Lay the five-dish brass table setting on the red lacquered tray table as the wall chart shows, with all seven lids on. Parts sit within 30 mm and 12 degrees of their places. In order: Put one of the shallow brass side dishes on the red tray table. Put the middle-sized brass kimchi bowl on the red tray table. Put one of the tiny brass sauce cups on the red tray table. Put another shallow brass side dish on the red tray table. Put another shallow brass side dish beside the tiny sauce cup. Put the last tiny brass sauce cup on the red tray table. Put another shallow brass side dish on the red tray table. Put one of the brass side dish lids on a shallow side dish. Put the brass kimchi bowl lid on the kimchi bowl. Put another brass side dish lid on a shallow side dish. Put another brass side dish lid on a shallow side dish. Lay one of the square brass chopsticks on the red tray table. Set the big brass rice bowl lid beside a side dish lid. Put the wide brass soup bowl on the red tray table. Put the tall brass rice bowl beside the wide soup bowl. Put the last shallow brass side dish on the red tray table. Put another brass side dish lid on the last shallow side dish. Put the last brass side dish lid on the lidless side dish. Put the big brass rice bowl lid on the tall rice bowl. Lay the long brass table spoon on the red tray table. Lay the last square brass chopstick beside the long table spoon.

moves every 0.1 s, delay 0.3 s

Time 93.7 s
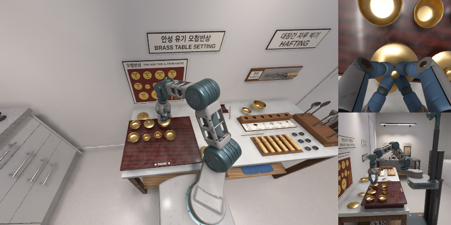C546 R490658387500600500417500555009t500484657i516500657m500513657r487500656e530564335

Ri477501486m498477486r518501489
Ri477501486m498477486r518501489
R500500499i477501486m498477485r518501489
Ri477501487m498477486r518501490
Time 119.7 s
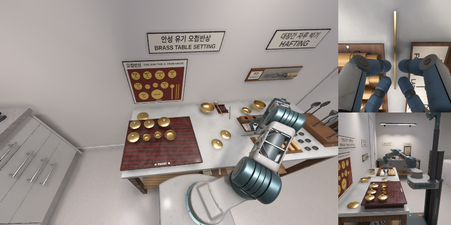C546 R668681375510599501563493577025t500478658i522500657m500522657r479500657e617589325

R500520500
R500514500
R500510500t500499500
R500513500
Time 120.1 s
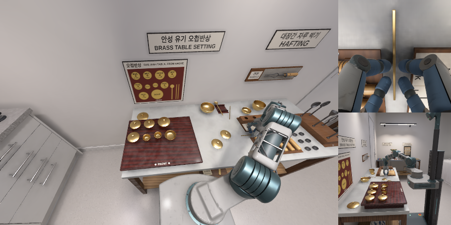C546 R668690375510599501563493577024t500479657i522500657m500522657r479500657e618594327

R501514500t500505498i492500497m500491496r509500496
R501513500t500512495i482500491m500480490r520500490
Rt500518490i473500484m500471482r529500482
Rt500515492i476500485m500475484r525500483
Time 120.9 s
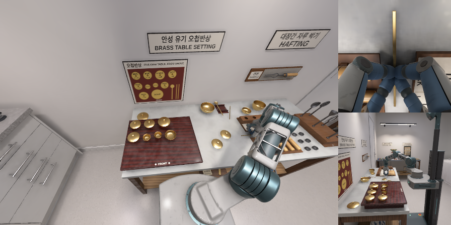C546 R669692375510599501564493577002t500489651i510500651m500510652r490500652e619596328

Rt500513493
hold
Ri477500484m500477483
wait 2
R498497500502499497500
R494486499505497495500e492476483
R483472495507493492500e484461474
R471463490507490491500
R460464489505486492500
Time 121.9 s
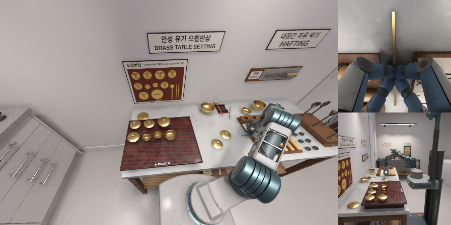C546 R667690375514599504562488578002t500489652i510500652m500510652r490500653e616591324

R455469488502485494500
R452475487500484496500
R451479487499483497500
R450482486498483498500
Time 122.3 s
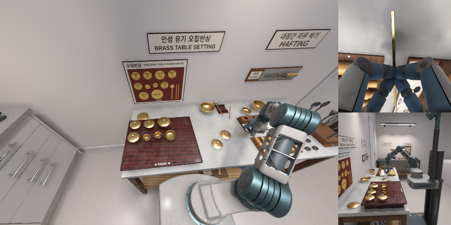C546 R653676371524596515545475586002t500489652i510500651m500510652r490500653e605572312

R450484486496483499500
R448486486495483500500
R448488487495482500500e478486478
R448490487495482500500e480489478
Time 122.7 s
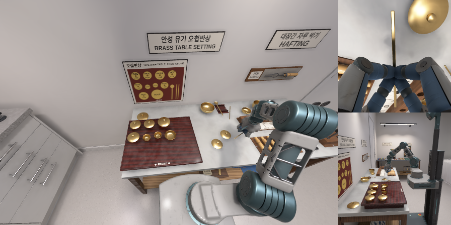C546 R632668366523595520521475595002t500489652i510500651m500510652r490500653e593561302

R448491486495482501500
R447492487495482502500
R447494487495482502500
R447495486495482502500
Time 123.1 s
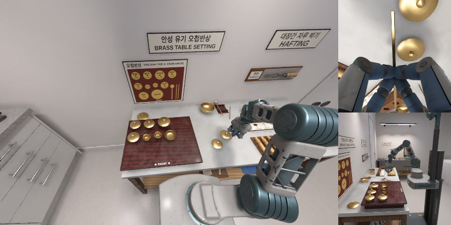C546 R610663360519596519496481598002t500489652i510500651m500510652r490500653e584556293

R448496486495482502500
R448497487495482502500
R448499487495482503500
R448501488495482503500
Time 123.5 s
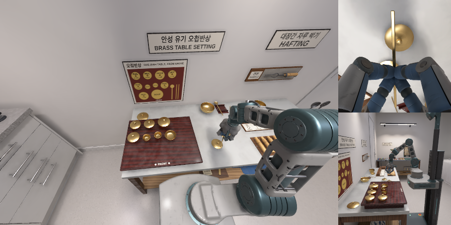C546 R588660354512598518471487595002t500489652i510500651m500510652r490500653e579552286

R449503488495482503500
R450505489496482502500
R450509488495482502500
R450515489495482502500
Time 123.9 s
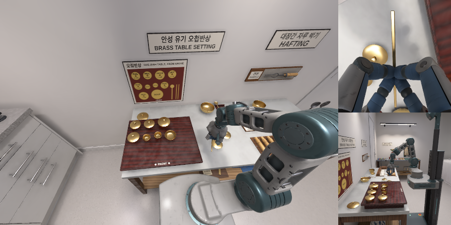C546 R566661349505599513447491585002t500489652i510500651m500510652r490500653e575551285

R454520490496484502500e482507521
R466524493497488501500e482508520
R481525495498493501500
R492521499
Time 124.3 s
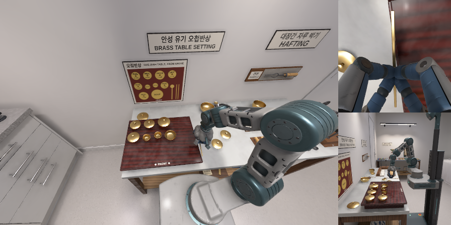C546 R545667344501600508428495569002t500489652i510500651m500510652r490500653e569552292

R498514500i478500485m500477484
Rt500506496i487500492m500486491r515500490
Rt500493502i504500501m500503500r497500500
R500499500t500483505i517500506m500517505r483500505
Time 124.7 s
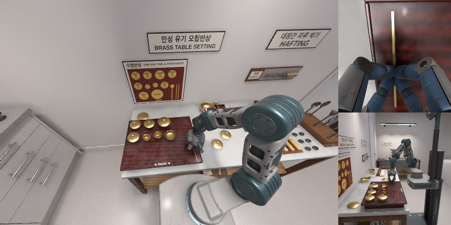C546 R540675343500600506424496564002t500489652i510500652m500510652r490500653e564555299

R500498500t500483505i518500506m500518505r482500505
R500498500t500486504
R501500500t500490503i509500502
Rt500492503i507500502
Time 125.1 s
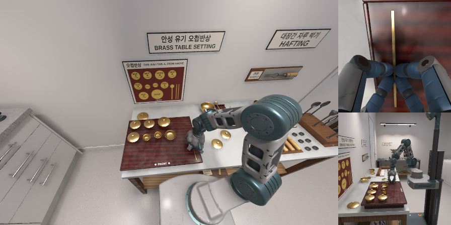C546 R540675343499600506424495564024t500478655i520500655m500522655r479500656e564554299

Rt500493502i507500501
Ri506500501
R501496500t500494502i505500501
R500487500
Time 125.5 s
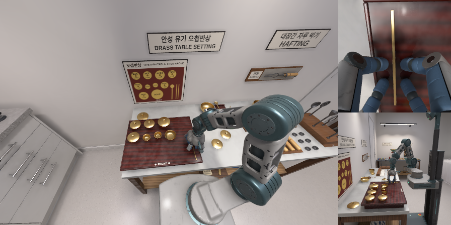C546 R540674343499600506424495564037t500472657i528500657m500528657r472500657e565554299

R491476506501499500500t500500501i499500500
R479470514t500504499i497500500
R468470523501499500500t500509499i494500500m500496501r503500500
R463475528i494500500
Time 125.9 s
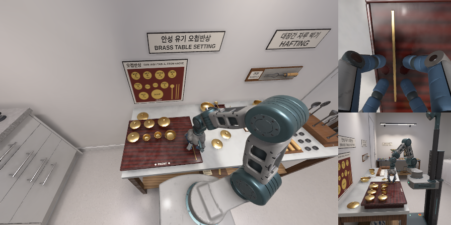C546 R539669344499600507423495564043t500467659i532500658m500528657r472500657e566553296

R460481531501499501500t500504499i496500499m500497499r504500499
R459485533502499501500t500510495i485500494m500486494r515500494
R459487534t500501500i498500500m500499500r501500500
R459489534502499500500t500499501i501500501
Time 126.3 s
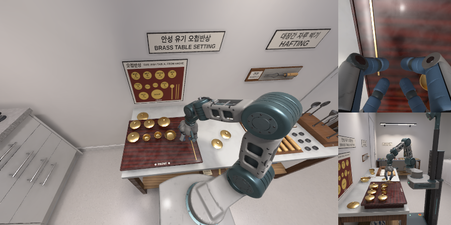C546 R524658354499600508423494563031t500475658i526500658m500525658r475500657e561553301

R458491534
R458493534502499501500
R458495534502499501500e472515527
R459496534502499501500m500501500
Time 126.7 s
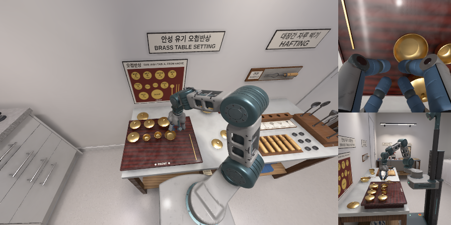C546 R507653369498600510422493562028t500476658i523500657m500523657r477500657e550557313

R459497534502499501500
R457498535502499501500
R457500534502499501500
R458502534502499501500
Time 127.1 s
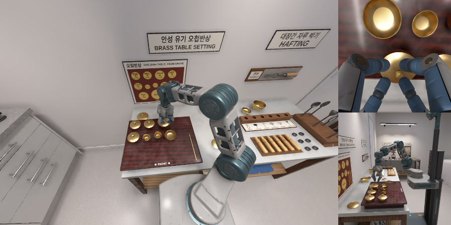C546 R489651383497599511421491561029t500476658i524500657m500524658r476500657e537563325

R458504534502499501500
R458506534503499501500
R458509534
R459511533502499501500
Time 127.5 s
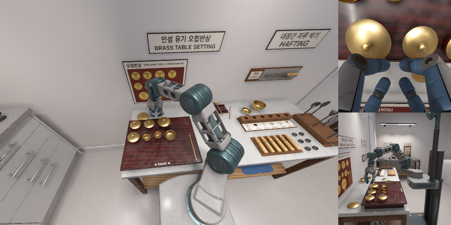C546 R472652397496599512420489560030t500476658i524500657m500524658r476500657e521572337

R460516533502498501500
R461520532
R464527529503499501500
R469535526
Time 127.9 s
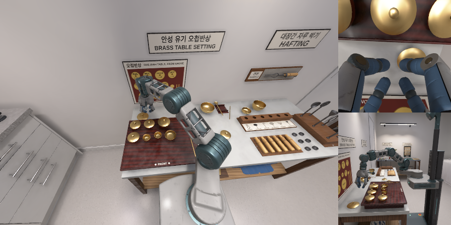C546 R454656411495599514419488558030t500476658i524500657m500524658r476500657e504584348

R478537519
R487534512
R495524505e494518503
R500511502e501509501
